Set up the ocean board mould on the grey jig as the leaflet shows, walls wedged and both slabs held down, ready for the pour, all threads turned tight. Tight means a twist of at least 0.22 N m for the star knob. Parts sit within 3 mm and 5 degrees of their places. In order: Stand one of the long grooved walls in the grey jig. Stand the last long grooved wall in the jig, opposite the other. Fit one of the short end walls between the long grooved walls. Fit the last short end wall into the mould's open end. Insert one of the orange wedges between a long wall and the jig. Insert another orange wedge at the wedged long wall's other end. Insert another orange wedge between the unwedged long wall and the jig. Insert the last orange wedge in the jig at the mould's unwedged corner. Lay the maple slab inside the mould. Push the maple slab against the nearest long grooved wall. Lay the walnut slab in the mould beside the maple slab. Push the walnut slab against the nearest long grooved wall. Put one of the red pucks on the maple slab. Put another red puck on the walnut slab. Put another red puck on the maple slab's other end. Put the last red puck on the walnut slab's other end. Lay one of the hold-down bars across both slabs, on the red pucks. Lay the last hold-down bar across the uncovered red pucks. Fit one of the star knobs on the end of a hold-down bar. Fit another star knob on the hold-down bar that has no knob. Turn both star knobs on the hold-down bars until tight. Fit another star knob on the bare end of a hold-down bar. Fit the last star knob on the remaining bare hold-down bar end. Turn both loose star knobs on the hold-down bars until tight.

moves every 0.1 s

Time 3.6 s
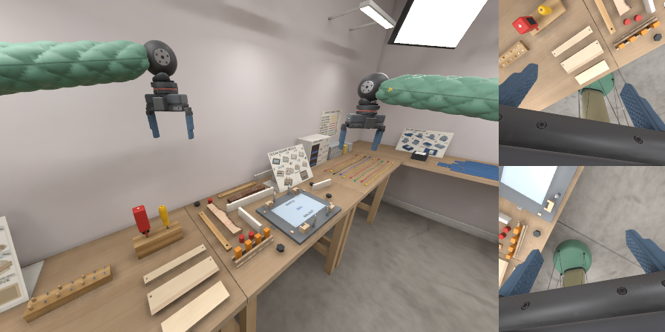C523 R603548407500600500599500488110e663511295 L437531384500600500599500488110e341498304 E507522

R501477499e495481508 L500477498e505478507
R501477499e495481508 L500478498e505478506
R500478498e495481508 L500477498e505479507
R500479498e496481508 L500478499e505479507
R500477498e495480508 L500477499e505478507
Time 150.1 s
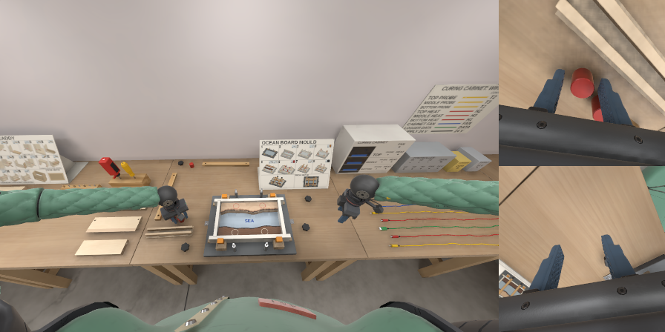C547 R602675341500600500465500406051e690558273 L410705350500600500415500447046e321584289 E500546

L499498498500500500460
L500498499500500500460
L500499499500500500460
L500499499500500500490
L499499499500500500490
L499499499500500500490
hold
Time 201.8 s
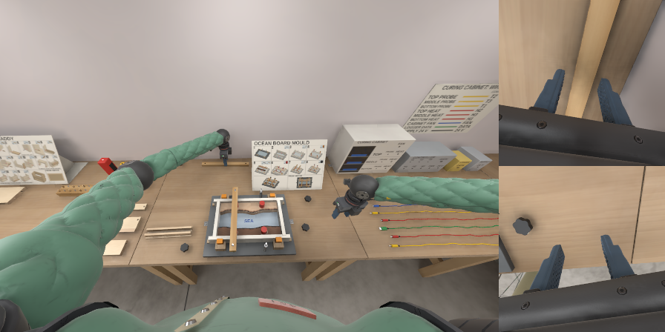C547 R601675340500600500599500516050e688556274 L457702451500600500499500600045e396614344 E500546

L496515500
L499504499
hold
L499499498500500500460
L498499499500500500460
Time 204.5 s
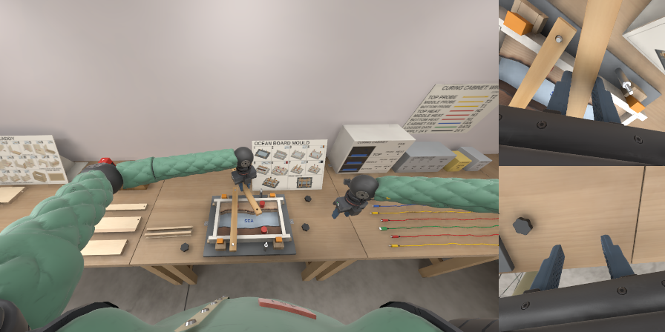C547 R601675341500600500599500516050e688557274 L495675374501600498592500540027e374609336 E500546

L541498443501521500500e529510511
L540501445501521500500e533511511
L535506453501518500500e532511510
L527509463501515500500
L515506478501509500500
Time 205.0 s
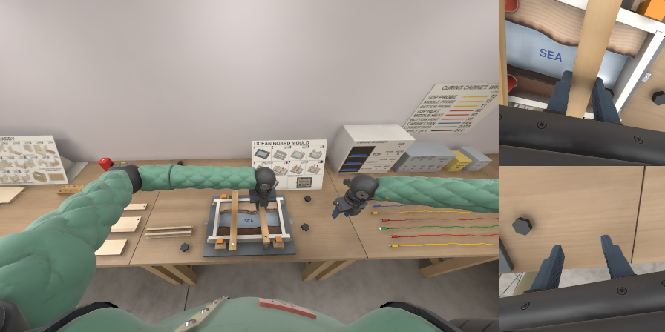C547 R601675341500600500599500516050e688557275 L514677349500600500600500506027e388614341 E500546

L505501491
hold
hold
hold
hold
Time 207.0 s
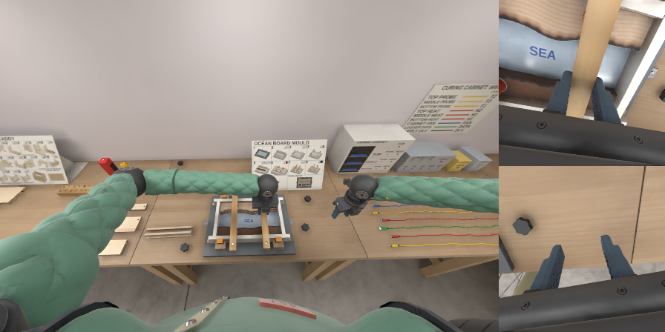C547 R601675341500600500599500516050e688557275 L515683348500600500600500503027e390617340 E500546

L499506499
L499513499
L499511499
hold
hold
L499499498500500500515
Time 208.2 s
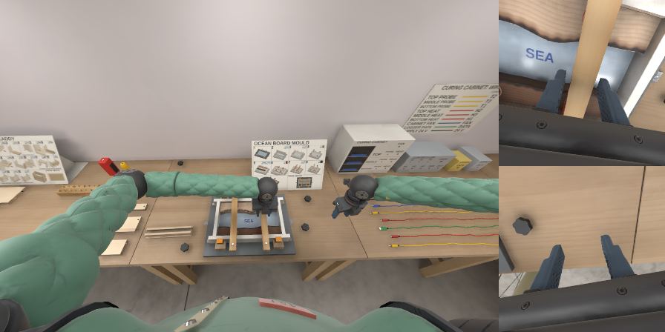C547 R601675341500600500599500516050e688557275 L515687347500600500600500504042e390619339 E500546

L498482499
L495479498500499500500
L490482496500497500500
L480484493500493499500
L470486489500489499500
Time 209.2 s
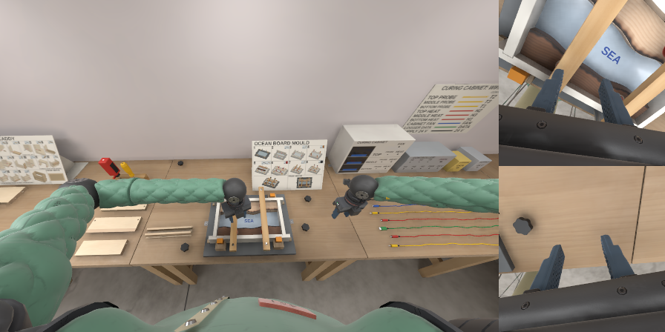C547 R601675341500600500599500516050e688557275 L486676337501600501592499540048e360614323 E500546

L439506478500478500500e447492455
L438511478500477500500e448490450
L438514478500477500503e451488447
L439518477499477500500e455486447
L440520477499478500500e459483447
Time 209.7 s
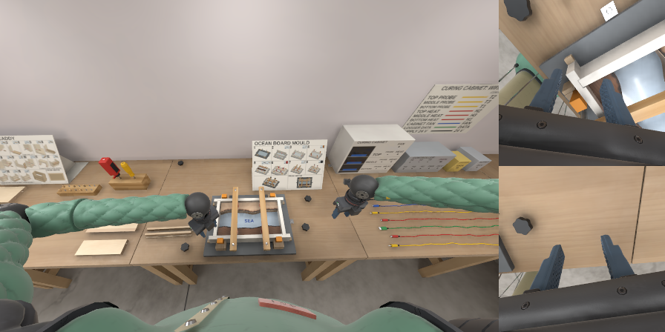C547 R601675341500600500599500516050e689557275 L454682326501600501568499574051e333608296 E500546

L440521478500478501500e462479448
L441521479500478501500e467476451
L449519481500480500500
L458516484500484500500
L476509490500491500500
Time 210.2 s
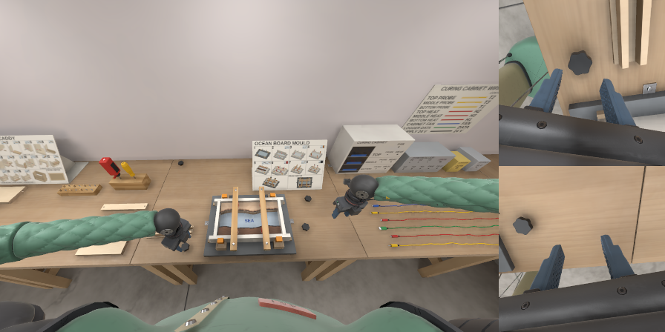C546 R602675342500600500599500516050e689557276 L426694316500600500535500594051e317596271 E500546

hold
hold
hold
hold
hold
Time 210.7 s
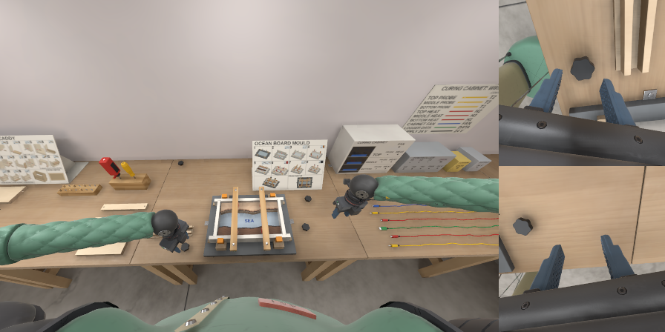C547 R602675341500600500599500516050e689557276 L425694315500600500534500594051e316595269 E500546

hold
L500499499
hold
hold
hold
L500512499500506500500
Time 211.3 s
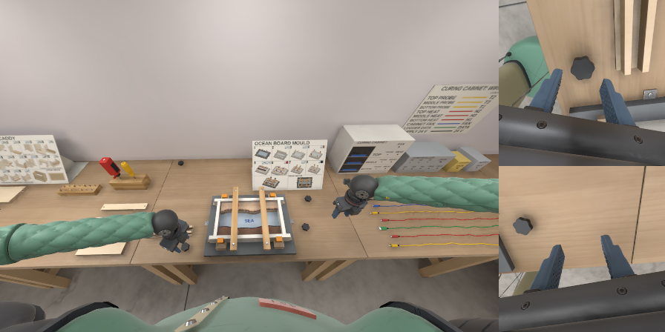C547 R602675342500600500599500516050e689557276 L425694315500600500534500594051e316595269 E500546

L500525500500511500500
L500530500500509500500
L499525499
L499515498
hold
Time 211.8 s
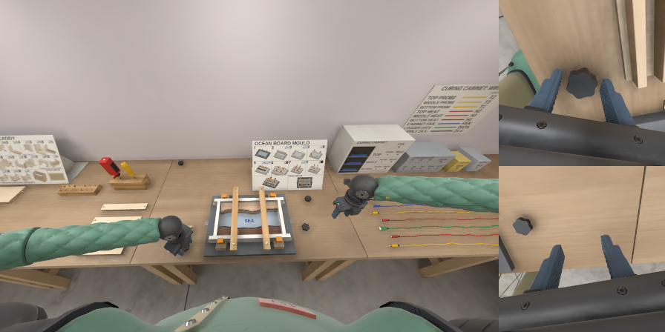C547 R602675341500600500599500516050e689557276 L425706315500600500544500590051e319601270 E500546

L499500499
L499500499500500500460
L499499499500500500460
L500499499500500500460
L500499499500500500460
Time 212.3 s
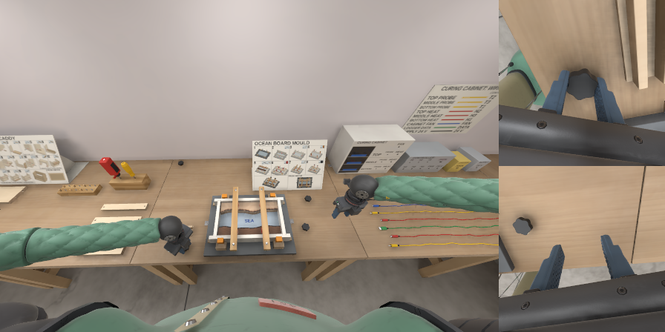C546 R602675342500600500599500516050e689557276 L425706316500600500544500590032e319601270 E500546

L499499499500500500490
L499499499500500500490
L499499499500500500490e501499505
hold
hold
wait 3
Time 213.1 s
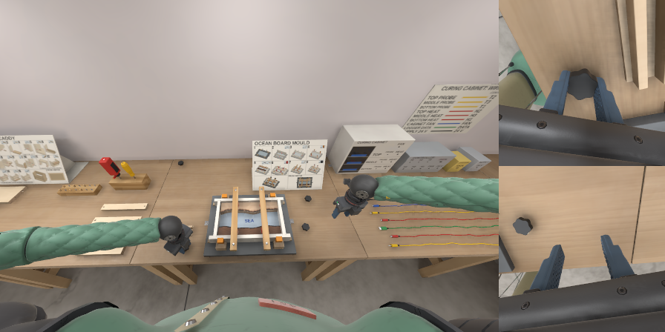C547 R602675341500600500599500516050e689557276 L425706315500600500544500590032e319601271 E500546

L505484499
L513469499
L528461498
L541462497500499500500e518514529
L549464498e525520538
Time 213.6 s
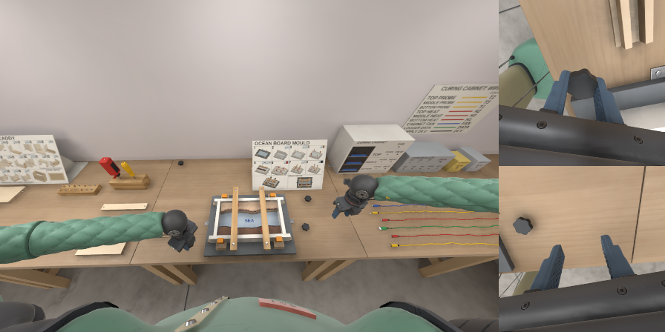C546 R602675342500600500599500516050e689557276 L436692315500600500543500590032e321602277 E500546

L553467498499499500500
L555472498
L557475497e543532546
L557480495e548532545
L556486493e552532541
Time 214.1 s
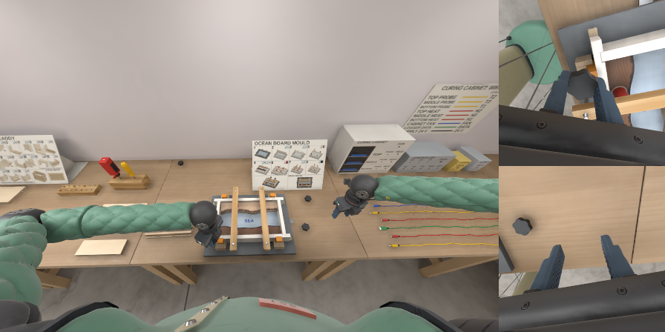C547 R602675341500600500599500516050e689557275 L465678314500600499543501590032e340617298 E500546

L551495491501499500500e549531533
L541503492e542526523
L522504495501500499500e525515511
L508501497e509505505
hold
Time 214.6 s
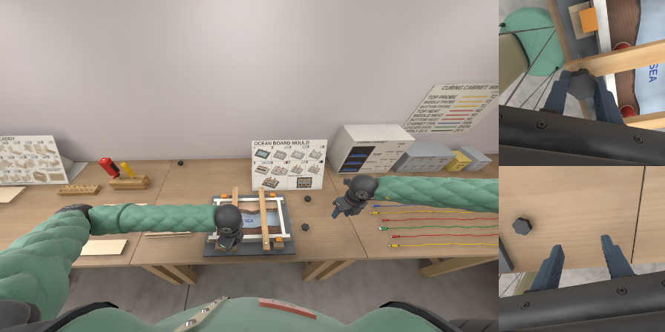C547 R601675341500600500599500516050e688557275 L482678312500600500542500591032e356628308 E500546

hold
hold
hold
L499499500
hold
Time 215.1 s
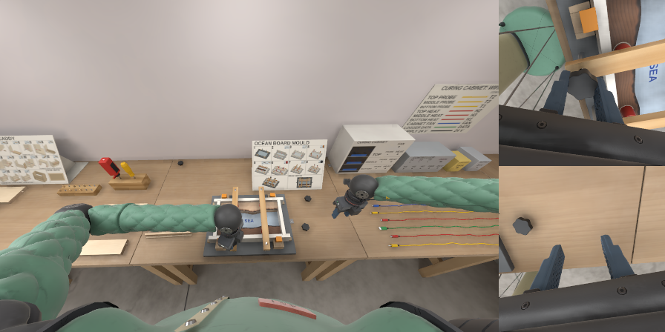C547 R601675341500600500599500516050e688557275 L482678312500600500542500591032e357628308 E500546

hold
hold
L498502499
L499504499
L499505499
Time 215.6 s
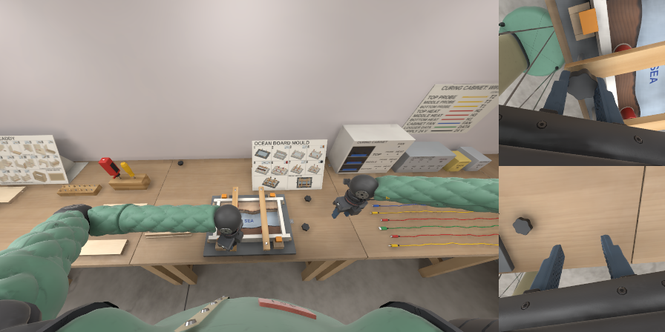C547 R601675341500600500599500516050e688557275 L482679312500600500542500591032e356628308 E500546

L499505499
L499505499
L499504499
L499502499
L499502499500500500500
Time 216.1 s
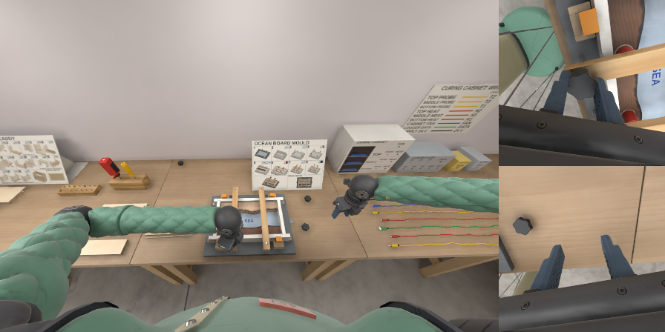C547 R601675341500600500599500516050e688557275 L482681312500600500542500591032e356629307 E500546

hold
hold
R487505499e494509515
R474513498e489515528
R462521498
R455524499
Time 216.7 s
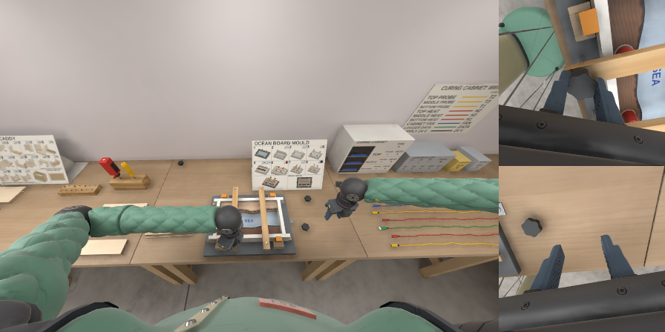C546 R592681341500600500599500516050e684561285 L482681312500600500542500591032e356629308 E500546

R452525498
R454525498
R460521498e474518542
R469515497e478514532
R483507498
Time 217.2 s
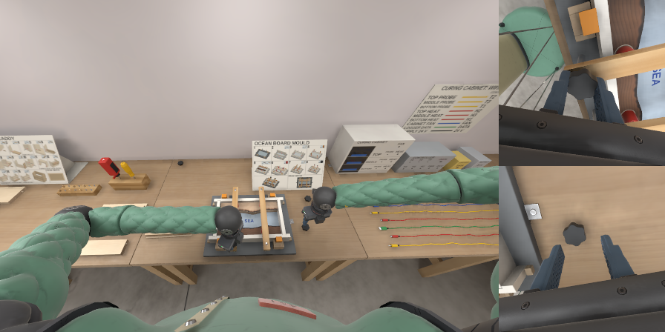C547 R571693340500600500599500516050e672571307 L482681312500600500542500591032e357629307 E500546

hold
hold
hold
hold
hold
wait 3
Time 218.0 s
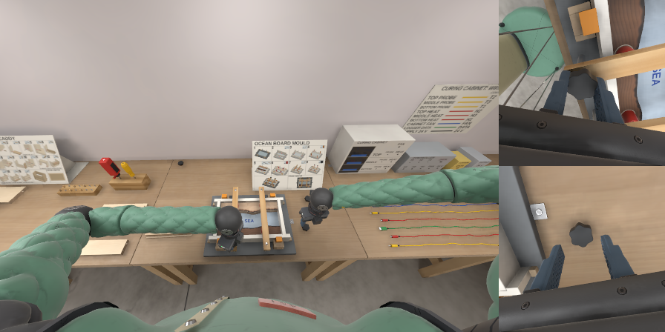C547 R570694340500600500599500516050e671572308 L482682312500600500542500591032e357629307 E500546

R498512499
R498525499500501500500
R498529498
R499525498
R499514498
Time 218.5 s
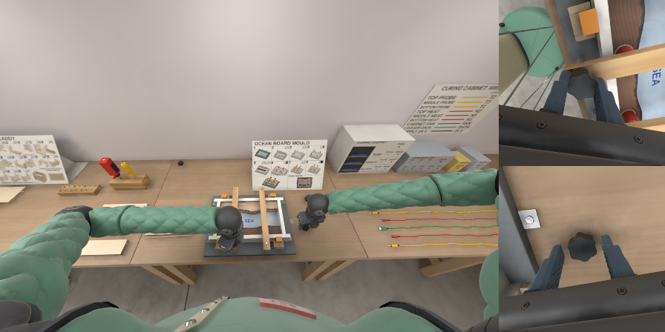C547 R569705340500600500599500516050e668578310 L482681312500600500542500591032e357629307 E500546

hold
hold
R499498499500500500460
R499499499500500500460
R499499499500500500460
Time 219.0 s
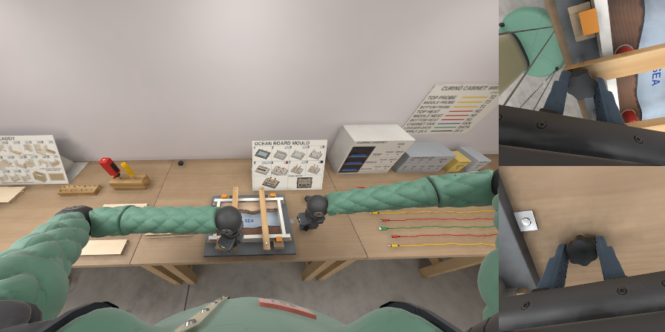C547 R569706340500600500599500516032e668579310 L482682312500600500542500591032e357629307 E500546

R499499499500500500468
hold
hold
R496485502500499500500e498493505
R490471507500496500500e496485510
R479464517500491500500e487484521
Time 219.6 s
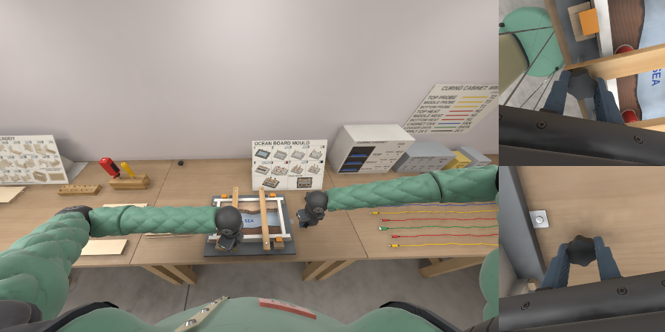C547 R567699342500600500598500519032e668576311 L482681312500600500542500591032e357629307 E500546

R467465526500486499500e478485533
R459466532500482499500e471485540
R458469534500482500500e466485541
R456471534500481500500e464484541
R455474535500481500500e459487541
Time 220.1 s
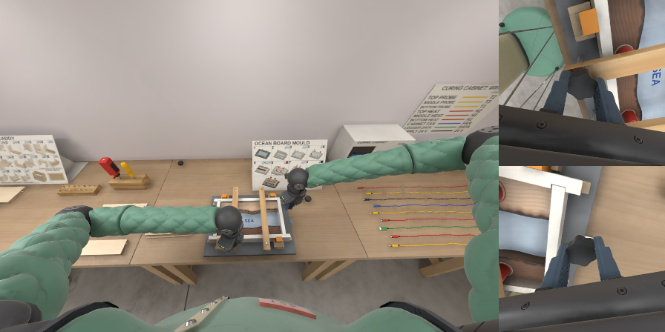C547 R546683359500600500587500549032e654567329 L483681312500600500542500591032e357629307 E500546

R454477534501481500500e458487539
R453480535501481500500
R452484536500481500500
R453490535500481500500
R459499531500483500500
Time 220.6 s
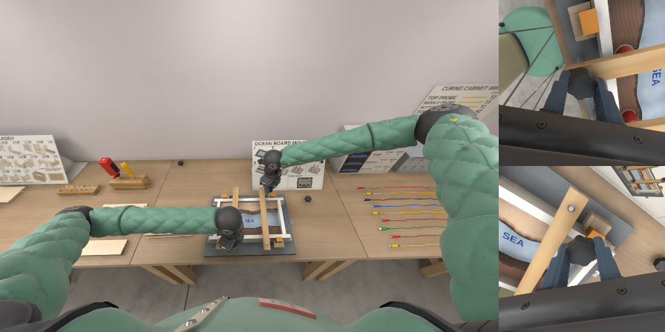C547 R522676378500600500565500576032e632562347 L483681311500600500542500591032e358630307 E500546

R467505524501486500500
R482505513
hold
R501499499500500501500
hold
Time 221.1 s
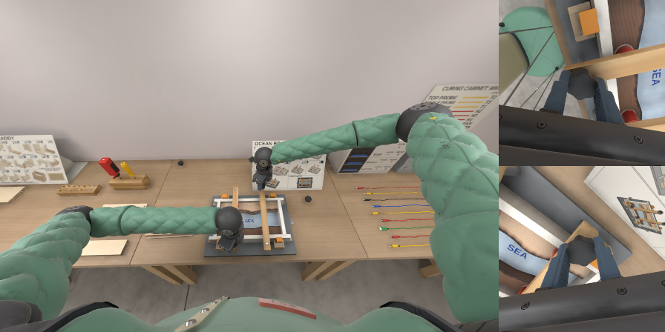C547 R515678383500600500558500582032e623564352 L483681311500600500542500591032e358630307 E500546

hold
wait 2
R501499498
hold
R501499499
hold
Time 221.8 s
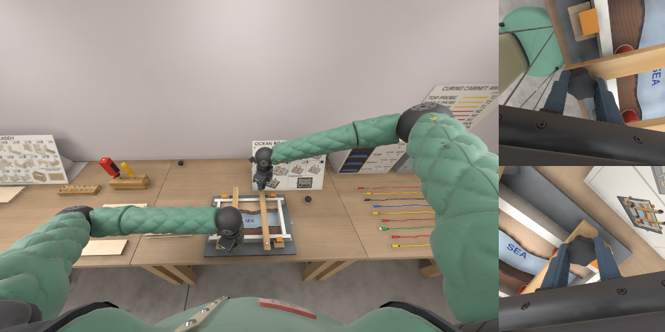C547 R515678382500600500558500582032e623564352 L483681311500600500542500591032e358630307 E500546

hold
hold
R500501498
R500503498
R500504499
R500504499
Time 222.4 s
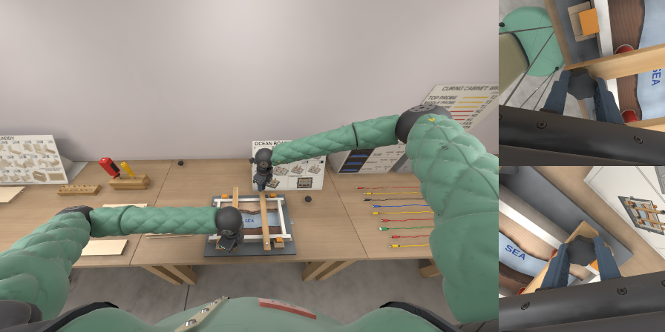C547 R516680382500600500558500582032e623565352 L483681311500600500542500591032e358630307 E500546

R500504499
R500504499
hold
R500501499
hold
hold
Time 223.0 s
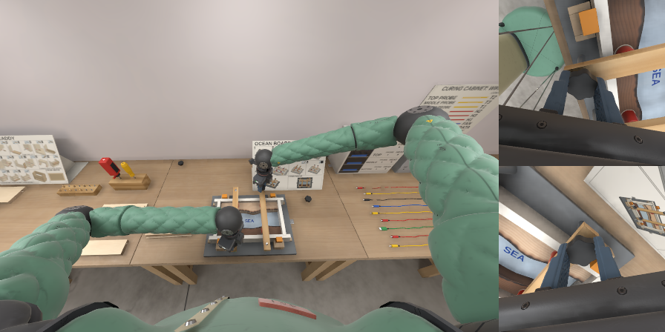C547 R515681383500600500558500582032e622566352 L483682311500600500542500591032e358630307 E500546

R500501499500523500500e497506501 L499502499500523500500
R500501499500547500500 L499502499500547500500
R501501499500557500500 L499502499500557500500e501470527
R501501499500557500500 L499502500500558500500
R501501499500559500500 L499502500500560500500e503467527
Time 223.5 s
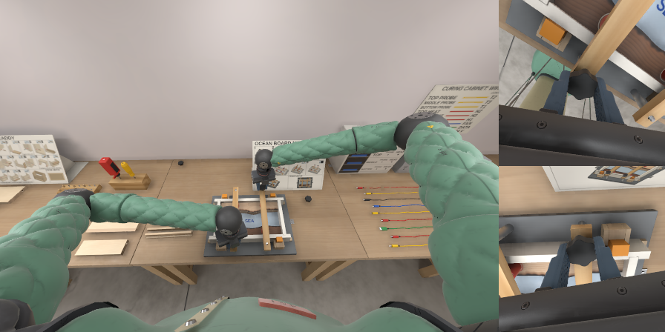C547 R516681383500600500599500511032e624570351 L483681311500600500596500527032e358619317 E500546

R501501499500558500500 L499502500501558500500
R501501499500558500500 L499502500501558500500e506469525
R501501499500559500500 L500502500500559500500
R502501499500558500500e502516496 L500502500501558500500e509468524
R502501499500558500500 L500502501501558500500
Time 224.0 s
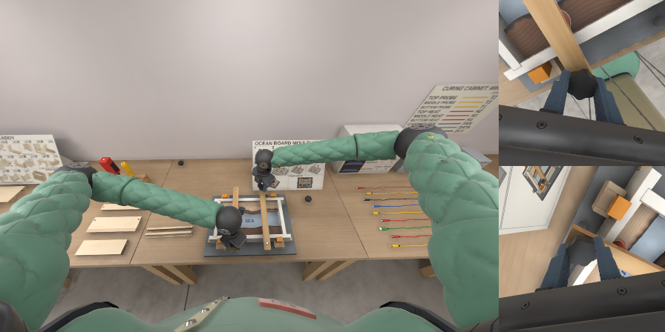C547 R516681383500600500567500426032e627578348 L483681311500600500579500438032e362603330 E500546

R502501499500558500500 L500502500501559500500e512466524
R502501498500559500500 L501502500501559500500
R502501498500559500500 L501502500500559500500e516463525
R502501498500559500500 L501502500501559500500
R502501498500559500500e500519494 L501502500501559500500
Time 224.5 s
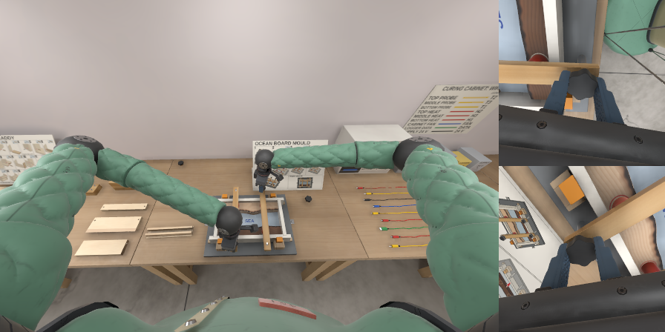C547 R516681382500600500469500405032e630586344 L483681311500600500484500401032e369585342 E500546

R501501498500558500500 L501502500500558500500
R501501497500558500500 L501502500501558500500e527462522
R501501497500558500500e499519494 L501502499501558500500
R501501497500558500500 L502502499500559500500
R501501497500558500500 L502502499500559500500
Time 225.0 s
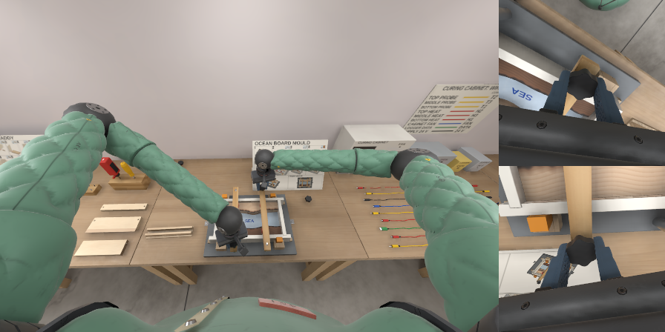C547 R516681382500600500401500490032e631595340 L483681311500600500403500475032e383565353 E500546

R501501497500559500500e498521492 L501502499501559500500e540457519
R500501497500558500500 L501502498500558500500
R500501498500558500500 L501502498500559500500
R500501498500557500500e497521492 L501502498500557500500
R500501498500556500500 L500502498500556500500e548462509
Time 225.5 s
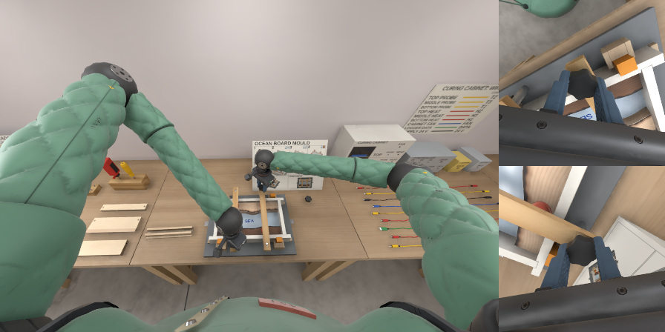C547 R515682382500600500433500574032e631605335 L483682311500600500423500564032e406543362 E500546

R500501498500550500500 L500502498500551500500e529477505
R500501498500543500500 L500502498500543500500e510492502
R499499498500528500500 L499500498500528500500e497500500
R499496498500512500500 L499497498500512500500e491501499
R499495498 L499496498
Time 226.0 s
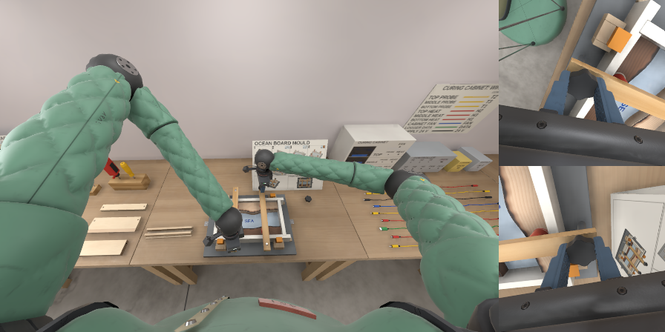C547 R515681382500600500489500599032e630611332 L483681311500600500475500597032e411538362 E500546

L500495498500501500500
R500495498
hold
hold
R500495498500500500514 L500496499500500500514
hold
